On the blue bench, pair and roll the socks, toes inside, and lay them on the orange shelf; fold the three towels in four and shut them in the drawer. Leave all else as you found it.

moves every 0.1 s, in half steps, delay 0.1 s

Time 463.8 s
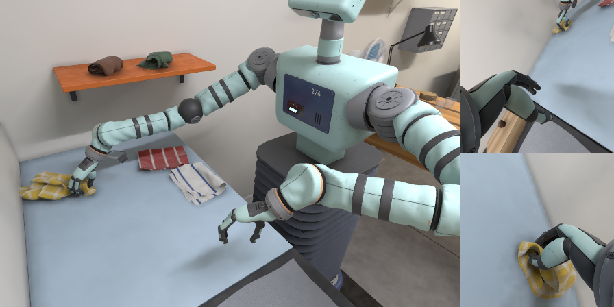C532 R385651425478597506447493416009t514532602i517551604m503555604e468603480 L509621354483598499598517508050t512492604i518429606m503429605e604568322

Rt500503500i500497500m500497500
Rt500503500i500497500m500497500
Rt500504499i500497499
Rt500504499i500497499m500497499
Ri500497499m500497499
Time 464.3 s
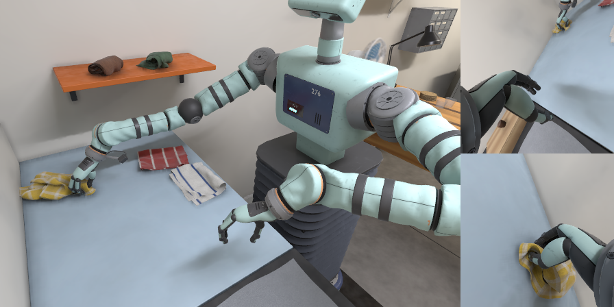C532 R385651425478597506447493416002t513535602i517548603m503551604e468603480 L509621354483598499598517508050t512492604i518429606m503429605e604568322

hold
Rt500503499i500497500
Rm500498500
Rt500504499
Ri500496499
Rm500498500
Rt500505499
Ri499495498
Rm500497499
R502500501t501506498
R504494501498502499500i500494498
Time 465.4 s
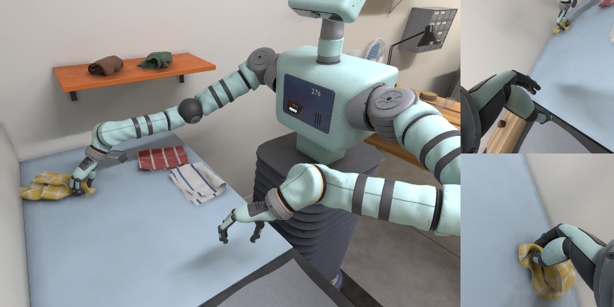C532 R385651425478597506447493416000t513536602i517548604m503548604e468602480 L509621354483598499598517508050t512492604i518429606m503429605e604568322

R510488500495504497500
R510484500493504495500
R510484500493504495500
R510484500493504495500
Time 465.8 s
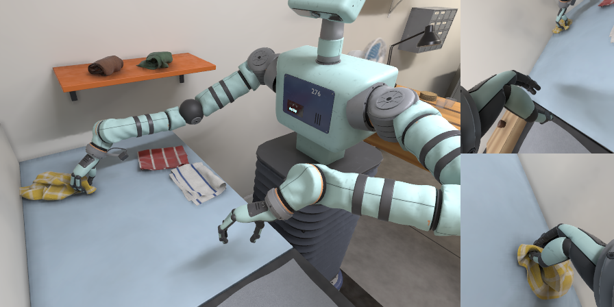C532 R387647424481598503444491418000t513536602i518548604m503547604e469604482 L509621354483598499598517508050t512492604i518429606m503429605e604568322

R514482497493504495500
R526474487492504497500
R539466476491502499500
R544462472491502499500
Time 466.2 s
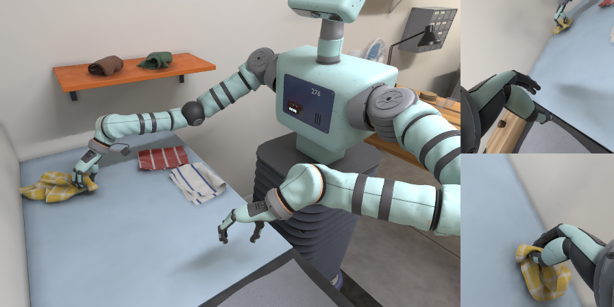C532 R393641421483599497441488420000t513536602i518548604m503547604e471608484 L509621354483598499598517508050t512492604i518429606m503429605e604568322

R546462471491502499500
R546462471491502499500
R545462470491502499500
R544464472491502499500
